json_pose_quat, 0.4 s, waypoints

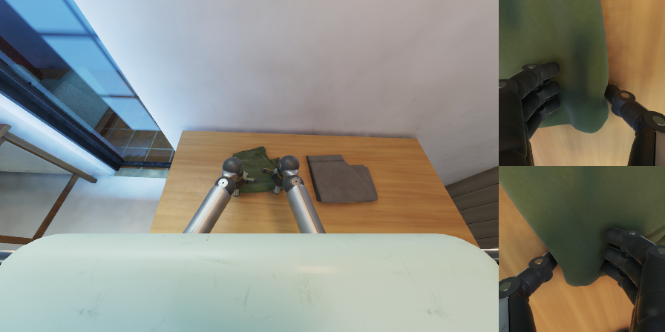R 456 -138 22, 10 5 -99, 96 -25 8, 49, tips 0 -34 145, 23 32 146, 0 32 146, -23 33 146. L 445 44 23, 9 -8 -99, -97 24 -10, 49, tips 0 35 145, 23 -32 147, 0 -32 146, -23 -32 146. Base. Head 0 60. Camera 119 0 797, 50 0 -87, 0 -100 0
{"right": {"position": [0.456, -0.138, 0.022], "rotation": [0.009, 0.789, 0.612, 0.054], "gripper": 0.049, "thumb": [0.000, -0.034, 0.145], "index": [0.023, 0.032, 0.146], "middle": [0.000, 0.032, 0.146], "ring": [-0.023, 0.033, 0.146]}, "left": {"position": [0.445, 0.044, 0.023], "rotation": [0.011, -0.614, 0.787, -0.058], "gripper": 0.049, "thumb": [0.000, 0.035, 0.145], "index": [0.023, -0.032, 0.147], "middle": [0.000, -0.032, 0.146], "ring": [-0.023, -0.032, 0.146]}, "base": [0.000, 0.000, 0.000], "head": [0.000, 1.049]}

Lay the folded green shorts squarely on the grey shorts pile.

{"right": {"position": [0.460, -0.138, 0.019], "rotation": [0.005, 0.789, 0.612, 0.051], "gripper": 0.037, "thumb": [0.000, -0.027, 0.145], "index": [0.023, 0.025, 0.146], "middle": [0.000, 0.026, 0.147], "ring": [-0.023, 0.025, 0.146]}, "left": {"position": [0.449, 0.043, 0.021], "rotation": [0.009, -0.615, 0.787, -0.056], "gripper": 0.036, "thumb": [0.000, 0.027, 0.145], "index": [0.023, -0.025, 0.147], "middle": [0.000, -0.025, 0.146], "ring": [-0.023, -0.026, 0.147]}, "head": [-0.002, 1.048]}
